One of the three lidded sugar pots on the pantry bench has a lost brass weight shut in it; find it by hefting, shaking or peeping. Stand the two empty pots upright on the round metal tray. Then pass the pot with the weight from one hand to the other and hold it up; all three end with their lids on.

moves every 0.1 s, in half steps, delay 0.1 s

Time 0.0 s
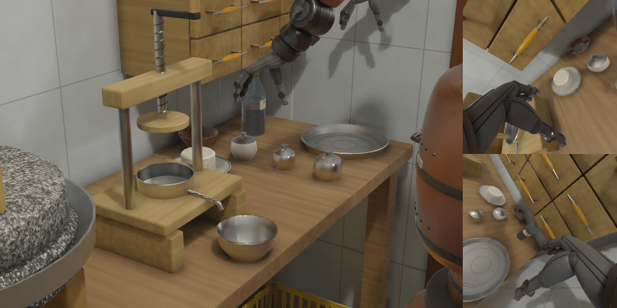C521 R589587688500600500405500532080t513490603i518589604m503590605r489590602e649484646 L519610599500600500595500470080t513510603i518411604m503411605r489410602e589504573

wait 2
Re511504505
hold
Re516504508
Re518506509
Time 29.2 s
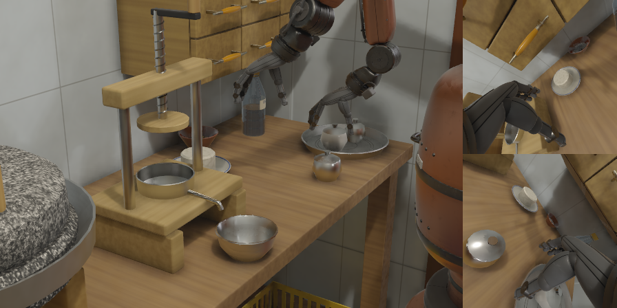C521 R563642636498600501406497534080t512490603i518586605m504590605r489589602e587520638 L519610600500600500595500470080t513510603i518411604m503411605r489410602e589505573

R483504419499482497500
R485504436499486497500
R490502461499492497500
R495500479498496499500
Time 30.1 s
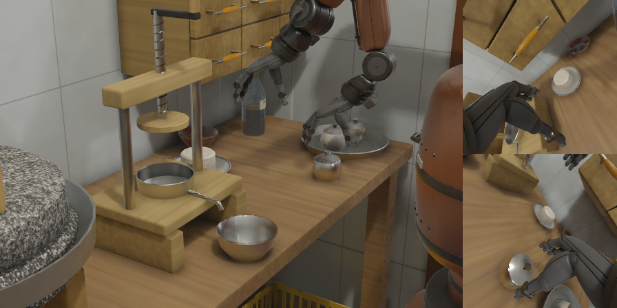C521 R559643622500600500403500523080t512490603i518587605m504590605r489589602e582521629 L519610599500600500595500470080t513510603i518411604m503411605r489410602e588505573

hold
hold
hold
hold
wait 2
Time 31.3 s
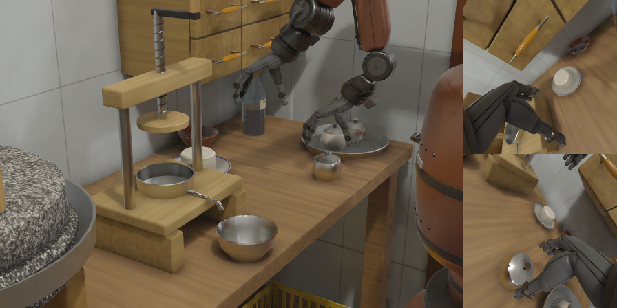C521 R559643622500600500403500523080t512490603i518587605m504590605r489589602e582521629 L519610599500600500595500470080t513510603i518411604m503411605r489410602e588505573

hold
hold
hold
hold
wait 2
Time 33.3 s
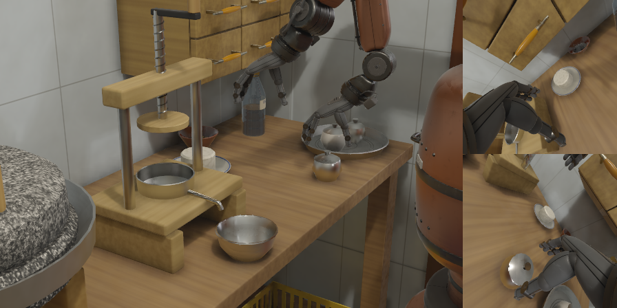C521 R559643622500600500403500523080t512490603i518587605m504590605r489589602e582521629 L519610599500600500595500470080t513510603i518411604m503411605r489410602e588505573

hold
hold
hold
hold
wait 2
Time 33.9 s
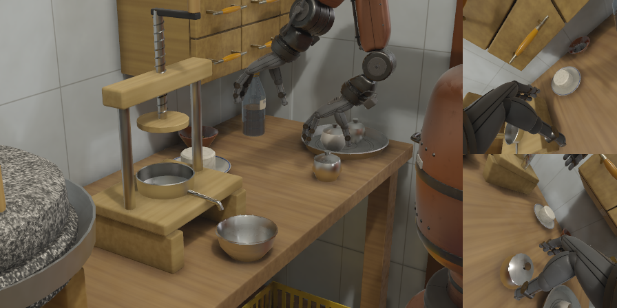C521 R559643622500600500403500523080t512490603i518587605m504590605r489589602e582521629 L519610599500600500595500470080t513510603i518411604m503411605r489410602e588505573

hold
hold
hold
hold
hold
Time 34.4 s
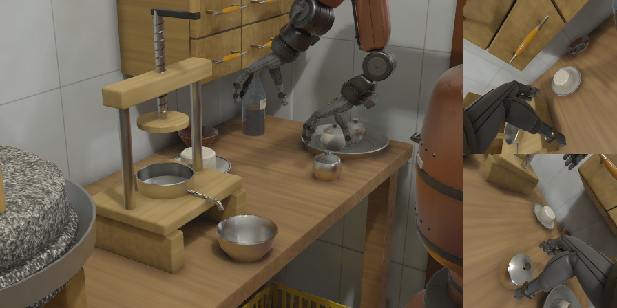C521 R559643622500600500403500523080t512490603i518587605m504590605r489589602e582521629 L519610599500600500595500470080t513510603i518411604m503411605r489410602e588505573

hold
hold
hold
hold
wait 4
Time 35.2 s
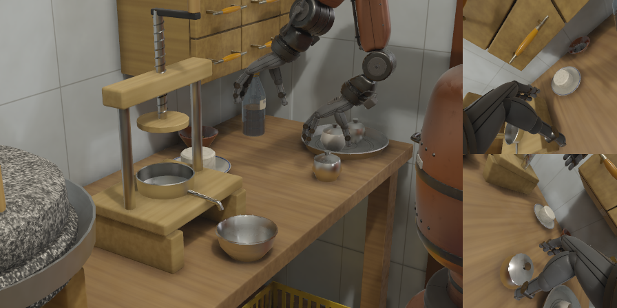C521 R559643622500600500403500523080t512490603i518587605m504590605r489589602e582521629 L519610599500600500595500470080t513510603i518411604m503411605r489410602e588505573

hold
hold
hold
hold
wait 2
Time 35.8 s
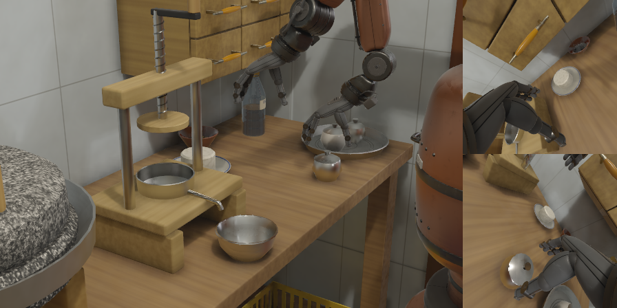C521 R559643622500600500403500523080t512490603i518587605m504590605r489589602e582521629 L519610599500600500595500470080t513510603i518411604m503411605r489410602e588505573

hold
hold
hold
hold
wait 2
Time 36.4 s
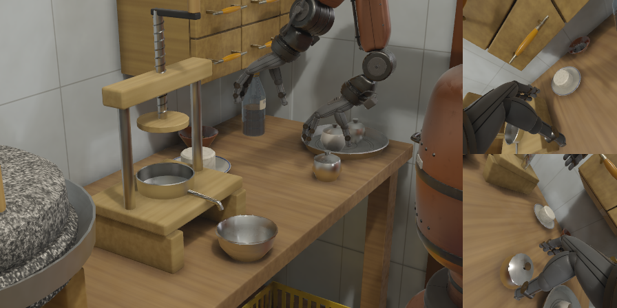C521 R559643622500600500403500523080t512490603i518587605m504590605r489589602e582521629 L519610599500600500595500470080t513510603i518411604m503411605r489410602e588505573

hold
R500508500
R498520499500498500500
R498532499
R499542502t500505501i500496500m500495500r500496500
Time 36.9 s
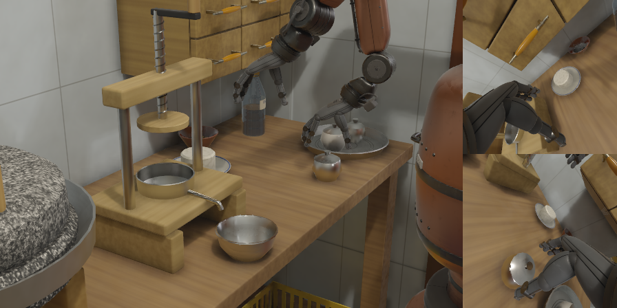C521 R559646621500600500402500522080t512490603i518587605m504590605r489589602e581525629 L519610599500600500595500470080t513510603i518411604m503411605r489410602e588505573

R499546502
R500542500t500509501i500497500m500495500r500496500
R500534500t500507501m500495500r500496500
R500524500t500506501m500495500r500496500
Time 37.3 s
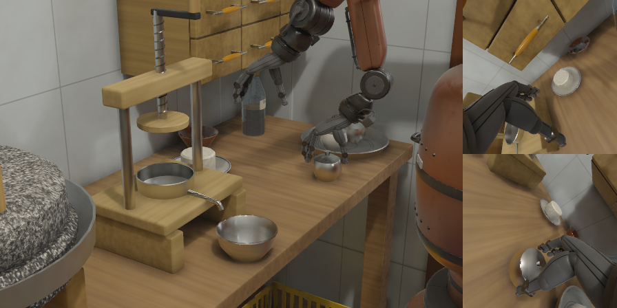C521 R559655622500600500402500522072t512497604i518580607m504584605r489585602e578535630 L519610600500600500595500470080t513510603i518411604m503411605r489410602e589505573

Rt500503500i500503498m500495500r500496500 L504500497504502496500
R500502500t501500500i500507498m500495500r500496500 L506502496512506490500
R500502500501500498500t500499500m500495500r500496500 L508504493516510486500
Rm500495500r500496500 L511506492521512481500
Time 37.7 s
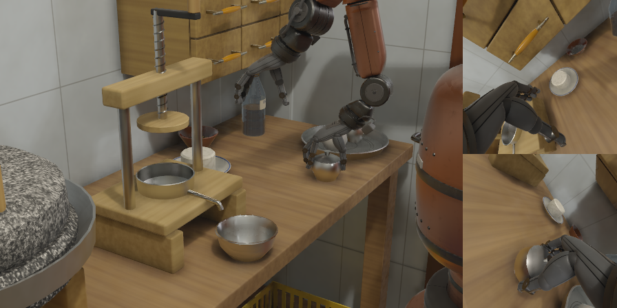C521 R559658622500600500402500522068t513499604i517582606m504578605r489580602e578536630 L521611599505600506594497467080t513510603i518411604m503411605r489410602e581502565

Ri500504499m500495500r500496500 L513504493524512479500
Rm500495500r500496500 L512504490524514479500
R501498498t500505501i500501500m500499500r500499500 L512506490524514479500
Rt501517501i500493502m500497500 L513506493525514477500
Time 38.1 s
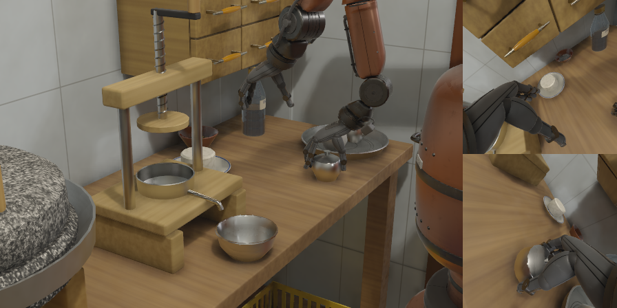C521 R559658622500600500402500522070t512498604i518586605m504574605r489575602e578536630 L524612598522595521589489456080t513510603i518411604m503411605r489410602e563504541

Rt501528499i500486503m500494499 L513506493525514477500
Rt501529498i500485503m500490499 L513506491526512480500
Rm500485498 L513508491524512479500
L513508493524514479500
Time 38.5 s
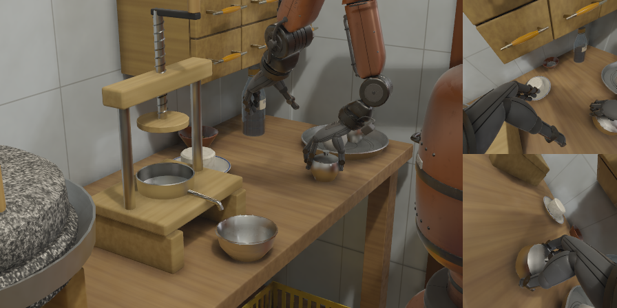C521 R559658621500600500402500522061t513505605i518580607m503577606r489576602e578536630 L528613597540585535582484445080t513510603i518411604m503411605r489410602e551519514

Ri499490501 L513508493527514478500
R500498500t500525497 L513508493525512477500e490626410
R500486500500494500500 L513508493525512477500
R500470500500486500500 L514508494526512480500
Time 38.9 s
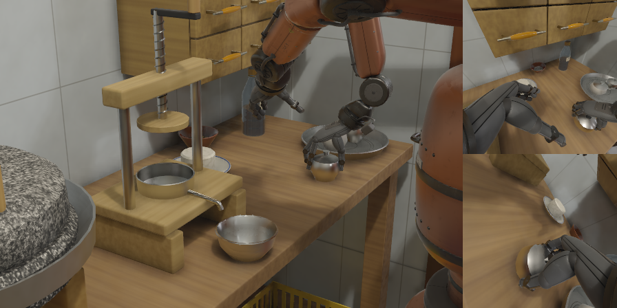C521 R559657621501600500402501522060t513505605i517578607m503576605r489576602e578535630 L531614596557569544573482434080t513510603i518411604m503411605r489410602e547545495

R502450501499474502500 L514508494526512480500
R502436496499466502500 L515508497525514477500
R502430487500464500500 L515508497525514477500
R503430477500464500500t499525498i500492501m501485498 L515508497524514479500
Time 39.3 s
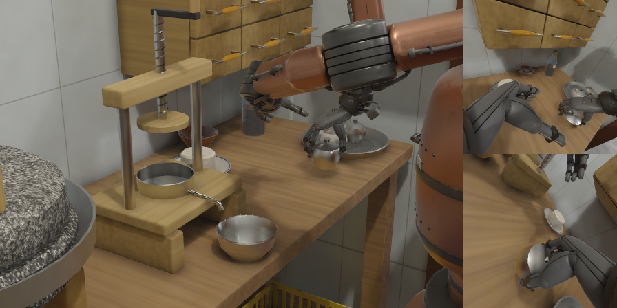C521 R559646621500600500400500501060t514505605i517578607m503576605r489576602e584522633 L534615595572549549563484424080t513510603i518411604m503411605r489410602e551568489

R503434468500462500500 L516508495524514479500
R505440460500462500500 L516510495524512479500
R504442457500464500500e526446489 L517510497524512479500
R504442457500464500500 L517508497524514479500
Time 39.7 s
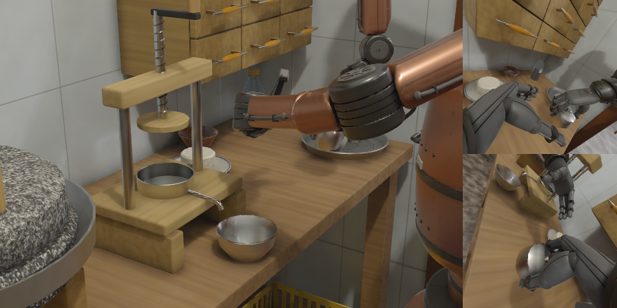C521 R559633615500600500403500476060t513505605i517578607m503576605r489576602e589512633 L537616594582530549554489416080t513510603i518411604m503411605r489410602e554579491

R504442457500462500500 L515510497524514479500
R505446460500464500500t498525497m501485498 L514510498523512480500
R503456468500472500500 L514506498517510484500
R503470477500482500500 L510504498513508488500
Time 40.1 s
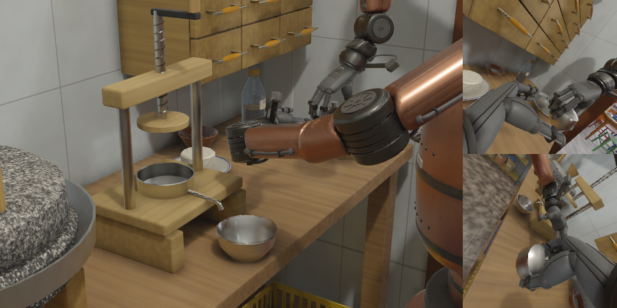C521 R560620604500600501415500447060t512505605i517578607m503577605r489576602e598499632 L541618593590505543543498410080t513510603i518411604m503411605r489410602e558592499

R500484487 L504502500
R499494497498498499500 L502500501
L500498500500500500500
Rt501525498
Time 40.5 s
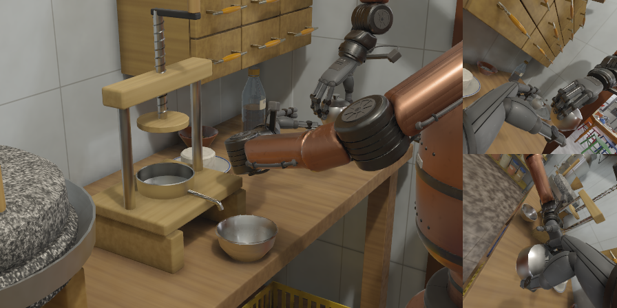C521 R560617602500600500418500443060t511505605i518578607m503577605r489576602e599498632 L542618593591500541541500409080t513510603i518411604m503411605r489410602e558593500

L502500501
L509498505
L517498511e496494494
L530496520e495490493
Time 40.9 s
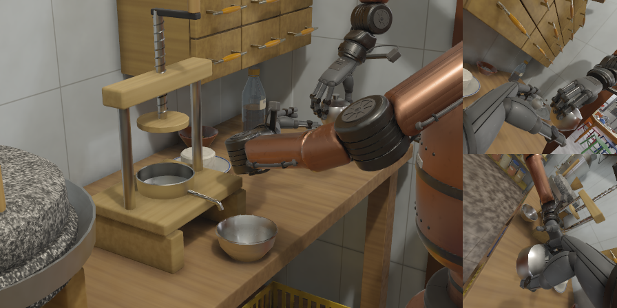C521 R560617602500600500418500443060t511505605i518578607m503577605r489576602e599498633 L543618594591500541541500409080t513510603i518411604m503411605r489410602e559594500

L541496525
L542498524
L539500520t500496501i500505501m500505500r500505500
L536498518
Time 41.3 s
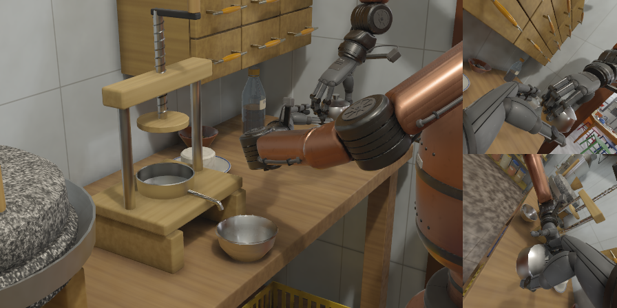C521 R560617602500600500418500443060t511505605i518578607m503577605r489576602e599498633 L550617598591500541541500409080t513510603i518411604m503411605r489410602e559593499

Rt502525497i499493501 L532498516m500505500r500505500
L528500512t500494501i500502500m500501500
L521500508t500499500i500501500m500501500
L511500505
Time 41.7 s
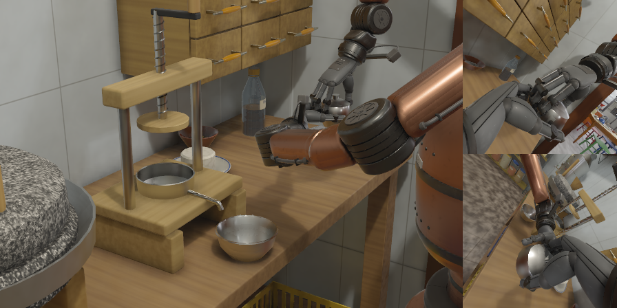C521 R560617602500600500418500443060t513505605i517579607m503577605r489576602e599498633 L558617602591500541541500409077t513505605i518416605m503416605r490416602e560594497

Li500499500
hold
Lt500495500i500505500m500505500r500505500
Li500505500
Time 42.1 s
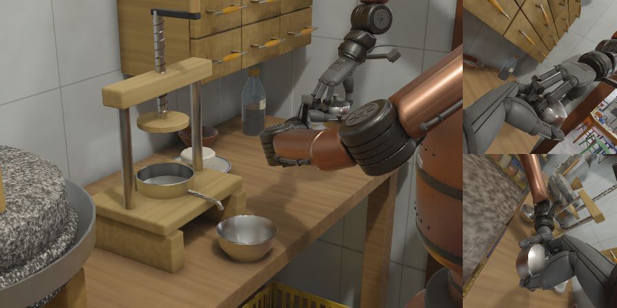C521 R560617602500600500418500443060t513505605i517579607m503577605r489576602e599498633 L559617602591500541541500409075t513505604i518417605m503417605r490417602e560594497

Lt500497500i500505500m500505500r500505500
Lt499501500i500504500m500505500r500505500
Li500505500m500505500r500505500
Lm500505500r500505500
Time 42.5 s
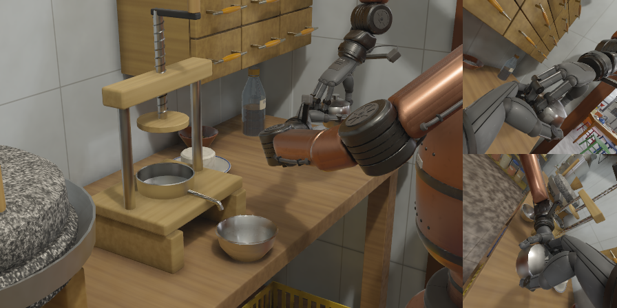C521 R560617602500600500418500443060t513505605i517579607m503577605r489576602e599498633 L559617602591500541541500409067t513504604i518424605m503424605r490424602e560594497

Li500505500m500505500r500505500
Li500505500m500505500r500505500
Rt499524498 Lm500499500r500505500
Lt500488502i500504500m500502500
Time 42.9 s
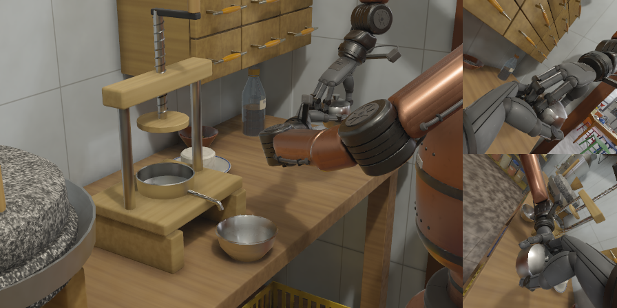C521 R560617602500600500418500443060t513505605i517579607m503577605r489576602e599498633 L559617602591500541541500409065t513505604i518428605m503427605r490430602e560594497

Lt501476501i500510499m500505499
Lt501467499i500515499m500509499
Li499517499m500510499
Lt501472498i499518498m500511498r500501500
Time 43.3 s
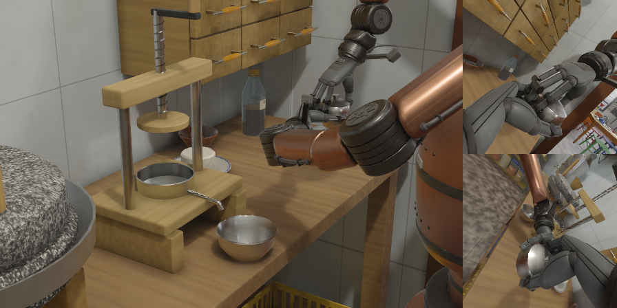C521 R560617602500600500418500443060t513505605i517579607m503576605r489576602e599498633 L559617602591500541541500409059t513498605i518427605m503426605r490431602e560595497

Li499519498m501512498r500505500
hold
Rt498525497
R501500498t498519499i500494501m501489499
Rt499506500i500498500m500496500
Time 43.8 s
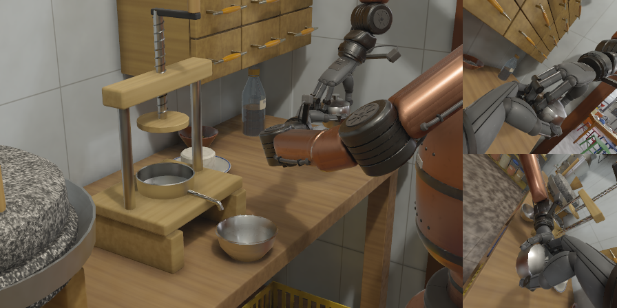C521 R560617602500600500418500443060t513505605i517579607m503577605r489576602e599498633 L559617602591500541541500409059t513499605i518428605m503427605r489433602e560595497

Rt500499500i500501500m500501500r500501500
Rt500497500i500503499m500503500r500504500
hold
Rr500502500 Lt499472498r500502499
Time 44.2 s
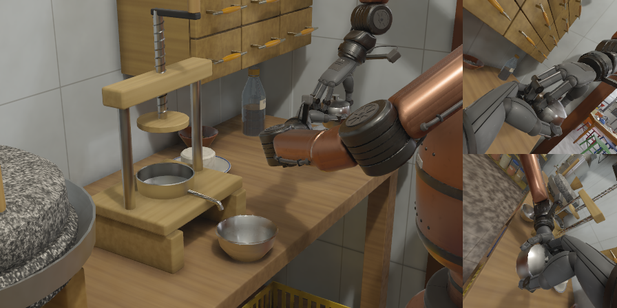C521 R560617602500600500418500443066t513501605i517581607m502579606r489578602e599498633 L559617602591500541541500409059t513499605i518428605m503427605r489433602e560595497

R502498501
R502486501500504500500
R502472501500510500500 Lr501504500
R501452498500516500500t500502501 L501498498
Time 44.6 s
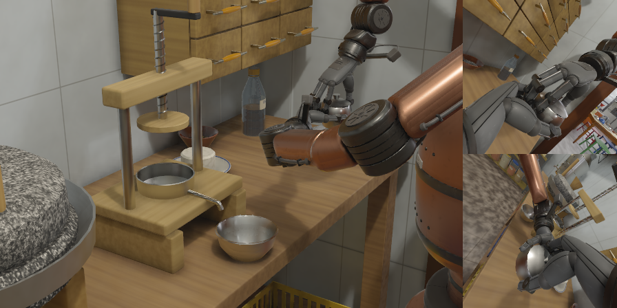C521 R560615602500600500417500444067t513500605i517580607m503580606r489579602e601496632 L559617603591500541541500409059t512499605i518428605m503426605r489432602e560595497

R502438501500520500500i500503499
R503438515500522500500
R504448531500524500500 Lt502473498
R504470563500530500500t501504500i500503499
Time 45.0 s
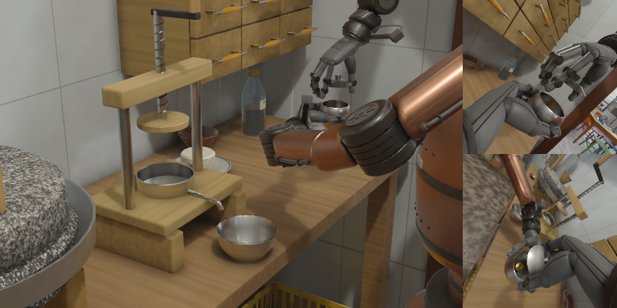C521 R560603604500600500409500458068t513499605i517581607m503580606r489579602e613486629 L559617602591500541541500409059t511499605i518428605m503427605r490432602e560594497

R507492589500532500500
R507500596500532500500t501504500i500503499
R505500588500528500500
R504500563500522500500
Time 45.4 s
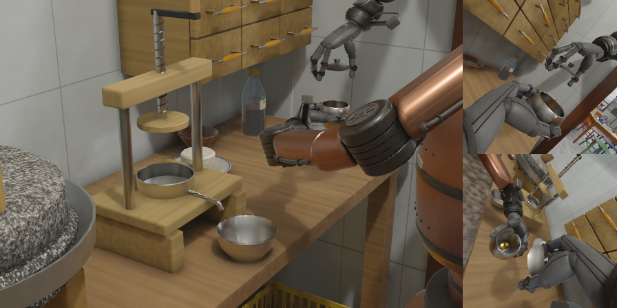C521 R562601620500600500402500478066t513501605i517581607m503580606r489579602e618485634 L559617602591500541541500409059t512499605i518428605m503427605r490432602e560594497

R503500538502514501500
R503500517
Lt503472499
R500498500500500500500
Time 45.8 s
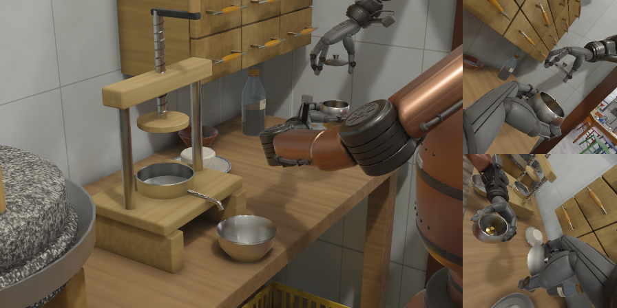C521 R563601630500600500401500489066t513502605i517582606m503580606r489579602e620485636 L559617602591500541541500409059t512499605i518428605m503427605r490432602e560594497

hold
Rt500501501i500502499
R501500498i500502499
R498502495500498500500i500503498 L498500504500504500500
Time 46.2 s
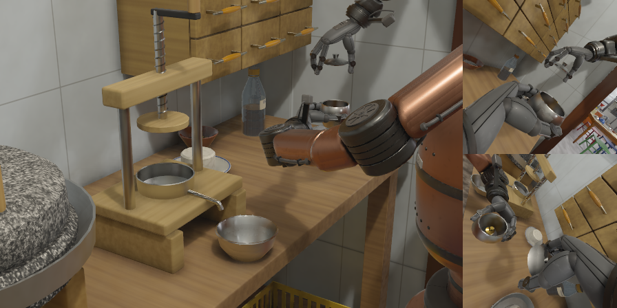C521 R563601630500600500401500489067t513501606i517582606m503580606r489579602e620485636 L559617602591500541541500409059t513499605i518428605m503427605r490433602e560594497

R496504489501496498500t500502500i500503498 L497502510500508500500
R491508478504490497500i500503498 L494504517500512500500
R489510468504486497500t500503500i500503498 L493504523500516500500e480488553
R488512462504486497500i500503498 L491504527500516500500e477482562
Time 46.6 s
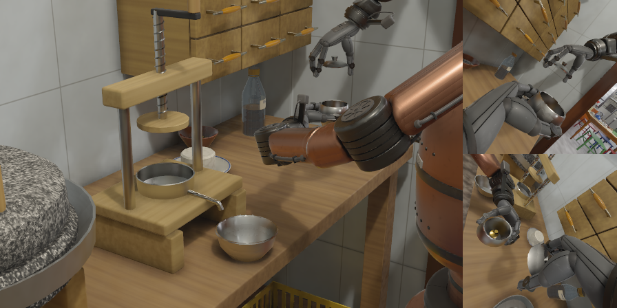C521 R561602628501600501401501485067t513501606i517582606m503580606r489579602e618486635 L558618604594500535535500406059t513499605i518428605m503427605r490433602e558594502

R487514460504486497500t499502500i500504498 L491506527500518500500e483484568
R485514459504484496500 L491506527500518500500
R484514461504484496500i501504498 L492504525500516500500
R488514467504486497500 L495504518500512500500
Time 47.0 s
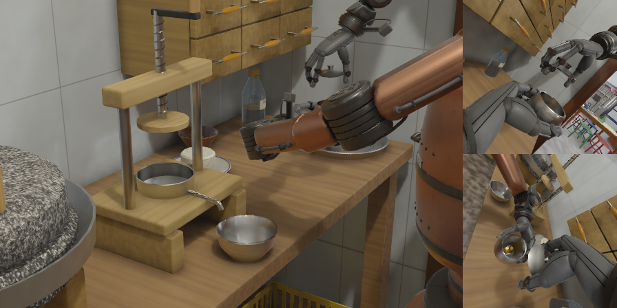C521 R558605619503600505404505474067t513502605i517583606m503580606r489579602e611487631 L556620610597500522522500403059t513499605i518428605m503427605r490433602e555591518

R491516473503488499500 L498502513500508500500t500472499
R496518482i500503498 L499500506500504500500
R498520490t501500500i500503498
R499518497500500500500i500503498
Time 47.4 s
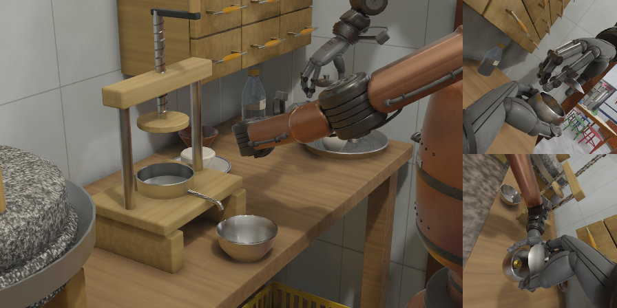C521 R556609613504600507406506466067t512502605i517584606m503580606r489579602e605490627 L556620613599500516516500401059t513499605i518428605m503427605r490433602e555590527

R500512500i500503498
R502506501i500503498 L500498500
Rt500499500i500503498
Ri500503498
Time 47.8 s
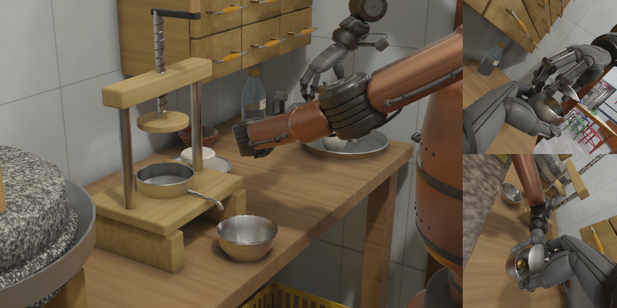C521 R556612613504600507406506466067t513502605i517584606m503580606r489579602e602492627 L556620613599500516516500401059t512499605i518428605m503427605r490433602e555590527

Ri500503498
Ri500503498
Rt500498500i500501500m500504500r500504500
Rt500493499i500503499m501507500r500508500
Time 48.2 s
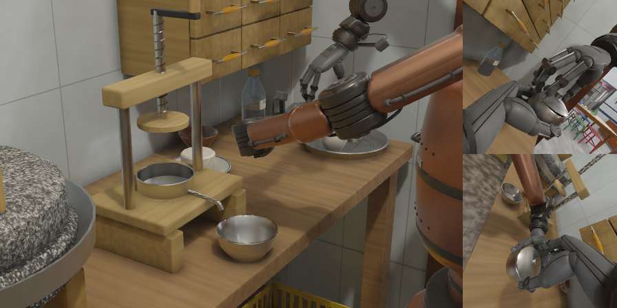C521 R556612613504600507406506466068t513501605i517584606m503580606r489579602e603492627 L556620613599500516516500401059t512499605i518428605m503427605r490433602e555590527

R501490498t500490498i501504499m501509500r500509500
R501478498i501504499r500507500
R500466500t500494499i501504499
R502460501 Lt502472499i498518498
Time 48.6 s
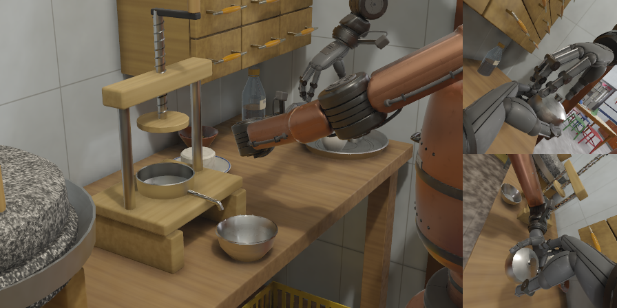C521 R556610613504600507406506466080t513492604i518586605m503588606r489588603e604491627 L555620613599500516516500401059t512499605i518428605m503427605r490433602e555590527

R504464513500504500500
R506472532499510502500
R509484556496518503500
R514494574494526504500
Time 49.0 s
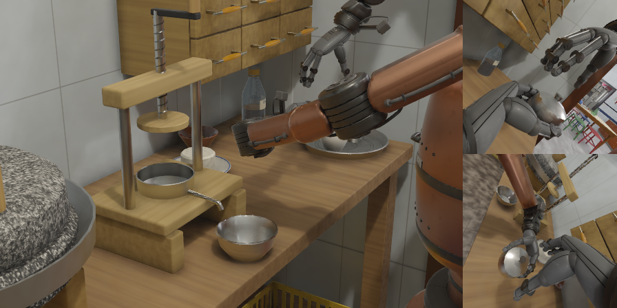C521 R557602618504600506404505471080t513489603i518589604m503589606r489590603e614486631 L556620613599500516516500401059t513499605i517428605m503427605r490433602e555590527

R516498582493530505500
R516498580495528506500
R511498562496522503500
R509500540497514501500
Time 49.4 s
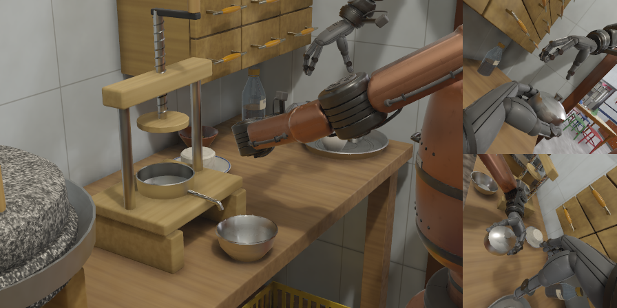C521 R560601635501600501400501492080t513489603i518589604m503589606r489590603e620487639 L556620613599500516516500401059t513499605i517428605m503427605r490433602e555590527

R503500520499508502500
hold
R500498500
hold
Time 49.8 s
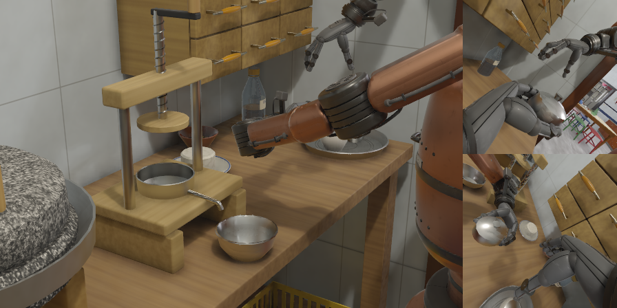C521 R561601639500600500400500497080t513489603i518589604m503589606r489590603e621487640 L556620613599500516516500401059t513499605i517428605m503427605r490433602e555590527

hold
hold
hold
hold
